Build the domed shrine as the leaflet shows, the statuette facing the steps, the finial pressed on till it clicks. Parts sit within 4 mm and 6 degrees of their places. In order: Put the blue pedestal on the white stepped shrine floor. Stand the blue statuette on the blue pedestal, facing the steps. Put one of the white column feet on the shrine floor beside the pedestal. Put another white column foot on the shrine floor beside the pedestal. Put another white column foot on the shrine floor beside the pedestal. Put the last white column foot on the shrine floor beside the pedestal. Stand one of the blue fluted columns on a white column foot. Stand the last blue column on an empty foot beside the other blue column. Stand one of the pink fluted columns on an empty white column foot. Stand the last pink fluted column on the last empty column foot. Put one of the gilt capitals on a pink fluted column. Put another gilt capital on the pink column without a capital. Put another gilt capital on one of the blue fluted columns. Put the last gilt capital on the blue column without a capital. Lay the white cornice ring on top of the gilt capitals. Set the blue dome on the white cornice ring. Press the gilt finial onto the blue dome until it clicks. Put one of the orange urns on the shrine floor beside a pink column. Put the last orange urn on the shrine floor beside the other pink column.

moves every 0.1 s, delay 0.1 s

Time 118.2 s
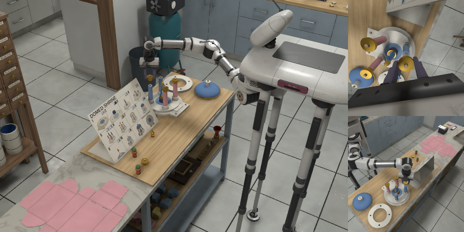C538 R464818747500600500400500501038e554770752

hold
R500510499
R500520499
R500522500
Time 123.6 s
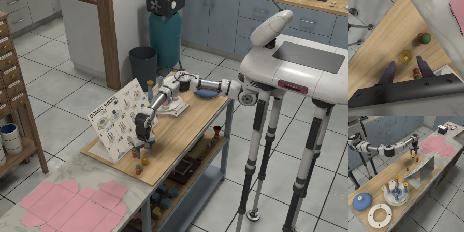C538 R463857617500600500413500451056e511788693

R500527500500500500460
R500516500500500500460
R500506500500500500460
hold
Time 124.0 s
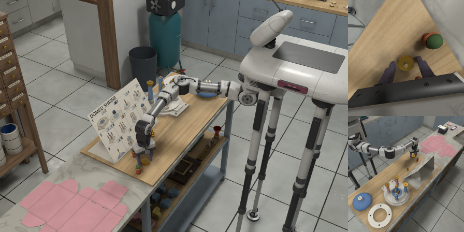C538 R463866617500600500413500451052e511793692

R500500500500500500460
R500500500500500500490
R500500500500500500490
R500500500500500500490
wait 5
R501489505
R502478513
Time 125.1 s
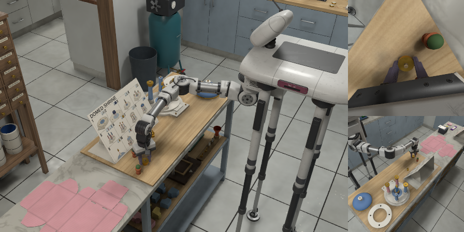C538 R463866617500600500413500451038e511793692

R503471530
R505470546
R506470555
R507470557
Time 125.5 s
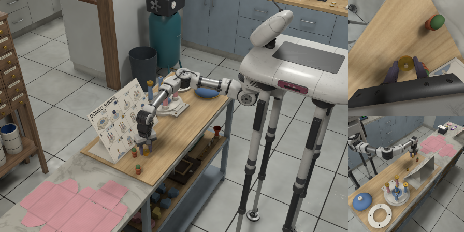C538 R464856628500600500413500451038e514787704

R507471557
R507472558
R507473558
R506474558
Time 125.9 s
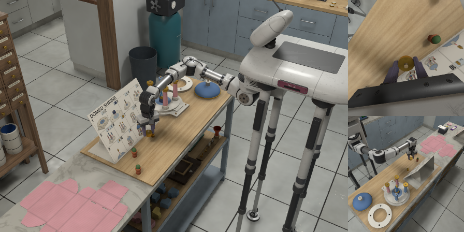C538 R467843652500600500413500451038e523780723

R506475558
R507476559
R507478560
R507480560
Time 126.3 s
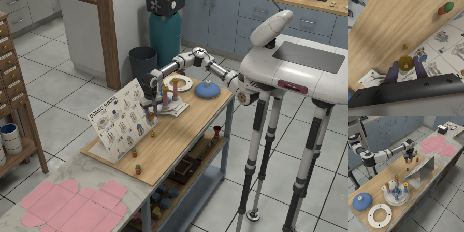C538 R469833677500600500413500451038e536775739

R507481560
R506482560
R506484561
R507485562
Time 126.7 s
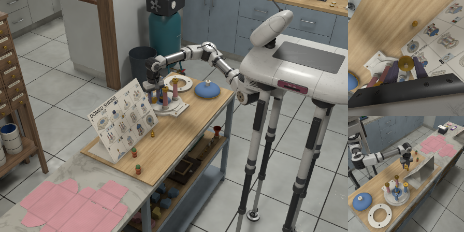C538 R472824703500600500413500451038e550772750

R507487562
R507488562
R507490562
R506491563
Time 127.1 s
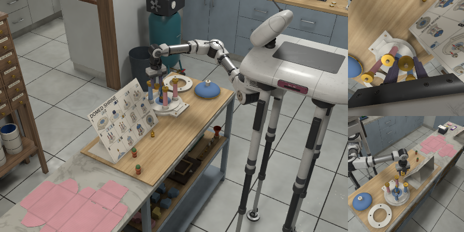C538 R475819729500600500413500451038e561772756

R506492563
R506493562
R506496556
R505499547
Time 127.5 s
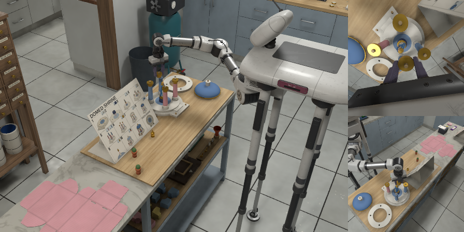C538 R477815756500600499413500451038e566772759

R503506530
R502511514
R500509504
hold
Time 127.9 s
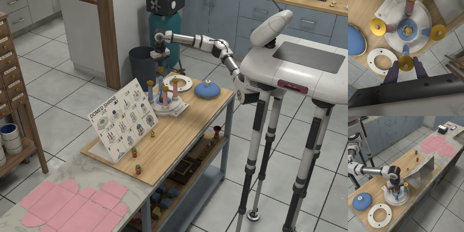C538 R479817770501600500413500451038e567774760

hold
hold
hold
R500510500
R500520500
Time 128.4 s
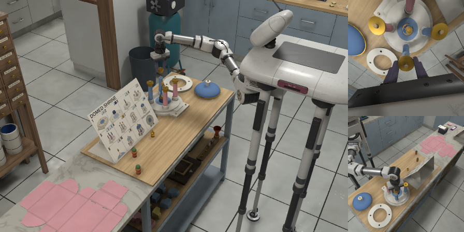C538 R479818770500600500413500451038e567775760

R500521501
R500516501500500501500
R501513500
R501510500
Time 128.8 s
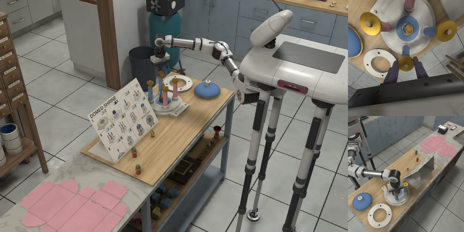C538 R479826770500600500413500451038e568778761

R500506500
hold
hold
R499502500500500500518
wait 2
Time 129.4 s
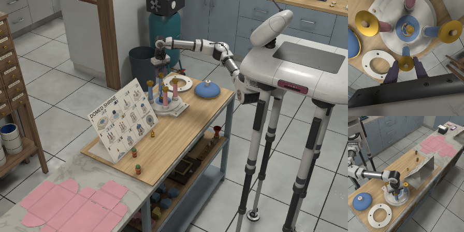C538 R479828770500600500413500451038e569779762

hold
hold
hold
hold
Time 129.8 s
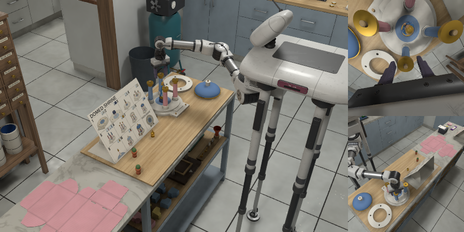C538 R479829770500600500413500451056e569780762

hold
R501487502
R502474505
R507472516
R512483528
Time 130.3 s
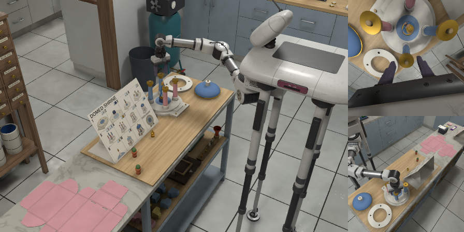C538 R479823771500600500413500451056e569777761

R515503539
R516522542
R515538539
R513546533
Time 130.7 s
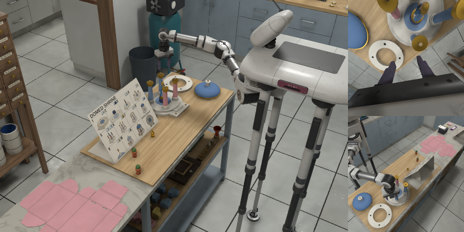C538 R485823785500600500413500451056e572778763

R511546526
R508542520
R505533512
R502524506
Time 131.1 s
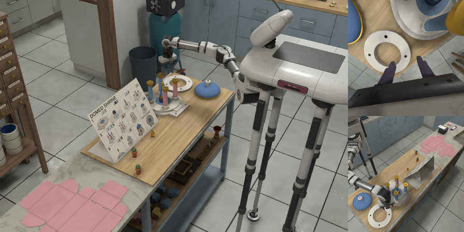C538 R490842797500600500413500451056e574788765

R501512501
R500504500
hold
hold
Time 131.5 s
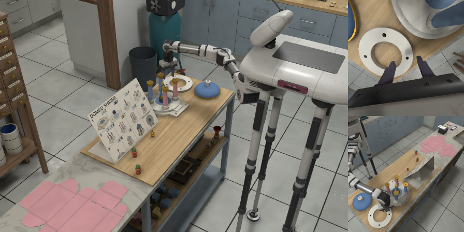C538 R490848799500600500413500451056e575791766

hold
R499512499
R498524499
R499531499
R499531499
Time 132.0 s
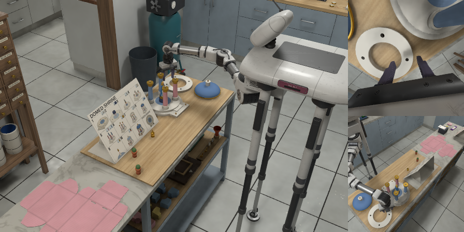C538 R490853798500600500413500451056e575793766

R499530499
R499528500500501500460
R500519500500501500460
R500510500500500500460
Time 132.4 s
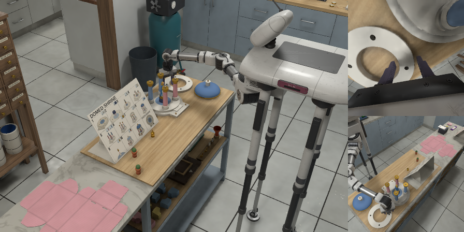C538 R489866798500600500413500451056e574799765

hold
hold
R500500500500500500460
R501500500500500500490
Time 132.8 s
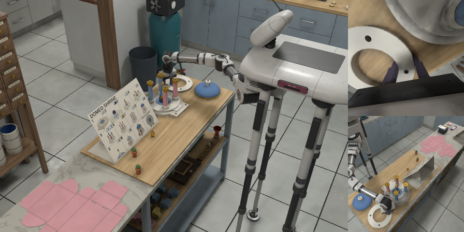C538 R489868798500600500413500451042e574801765

R500500500500500500490
R500500500500500500490
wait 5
R500485500
R500468500
R500450499
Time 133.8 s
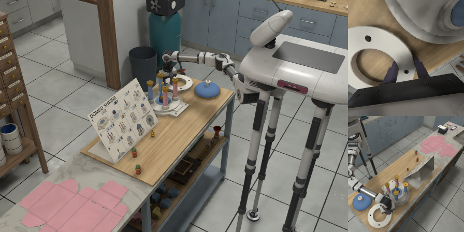C538 R489865798500600500413500451042e574800766

R500441496
R497438492500501499500
R495440487
R491444480
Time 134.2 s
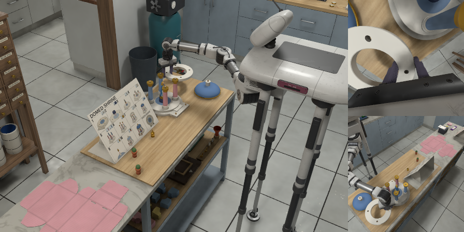C538 R489841796499600499412499452042e575789765

R489448473501501499500
R486453465
R483458459
R481466455500500499500
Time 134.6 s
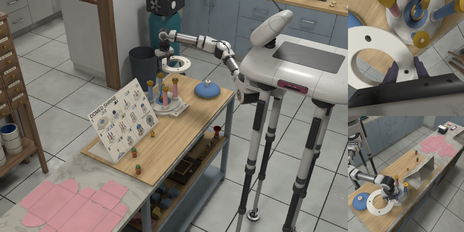C538 R483820783499600500411499454042e571777762

R479473451
R478483448500501499500
R479492448
R481501453
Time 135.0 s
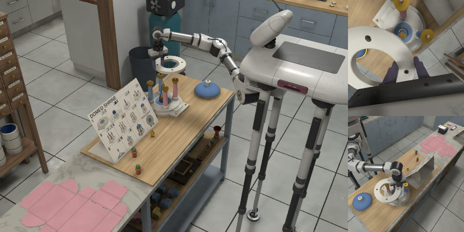C538 R474811762500600499411499455042e564771758

R484506461501500500500
R491511476
R497513490500500499500
R500509499
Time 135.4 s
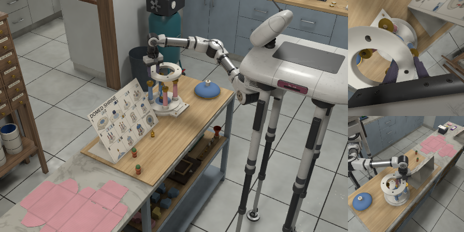C538 R469814748499600500411499455042e559771755

hold
R500499500
hold
hold
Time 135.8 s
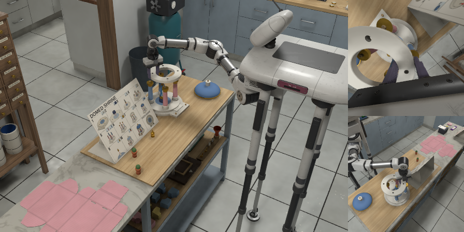C538 R469816748499600499411499455042e558773755

hold
R496500491
R491502482501501498500
R491504482
R494505490501500499500
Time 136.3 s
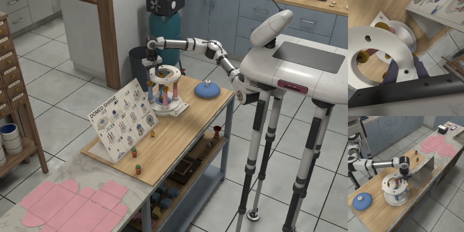C538 R467817745500600499410500456042e556773754

R498507496
R500508499
R501508500
R501508500
